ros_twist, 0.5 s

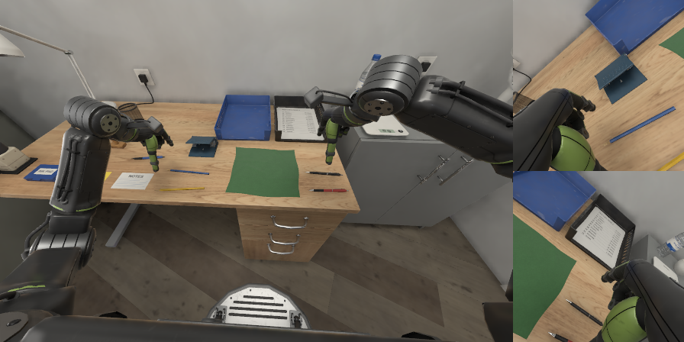R 479 -164 929, 0 0 -100, 100 0 0, 72, tips 15 -12 123, 16 105 124, 6 44 74, -10 40 66, -21 39 59. L 495 325 856, 0 0 -100, -100 0 0, 72, tips 15 12 123, 16 -106 124, 6 -44 74, -10 -40 66, -21 -39 59. Base. Camera 100 4 1230, 67 3 -74, 5 -100 0

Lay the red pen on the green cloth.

right_twist: {linear: {x: -0.007, y: -0.059, z: -0.160}, angular: {x: 0.01, y: 0.01, z: 0.05}}
right_gripper: {position: 0.049}
right_thumb: {thumb_x: 0.001, thumb_y: 0.033, thumb_z: -0.001}
right_index: {index_x: 0.000, index_y: -0.038, index_z: -0.007}
right_middle: {middle_x: 0.000, middle_y: 0.000, middle_z: 0.000}
right_ring: {ring_x: 0.000, ring_y: 0.000, ring_z: 0.000}
right_little: {little_x: 0.000, little_y: 0.000, little_z: 0.000}
left_twist: {linear: {x: -0.059, y: -0.028, z: -0.112}, angular: {x: 0.00, y: 0.00, z: 0.13}}
left_gripper: {position: 0.049}
left_thumb: {thumb_x: 0.000, thumb_y: -0.033, thumb_z: -0.001}
left_index: {index_x: 0.000, index_y: 0.038, index_z: -0.007}
left_middle: {middle_x: 0.000, middle_y: 0.000, middle_z: 0.000}
left_ring: {ring_x: 0.000, ring_y: 0.000, ring_z: 0.000}
left_little: {little_x: 0.000, little_y: 0.000, little_z: 0.000}
cmd_vel: {linear: {x: 0.001, y: 0.000}, angular: {z: 0.000}}
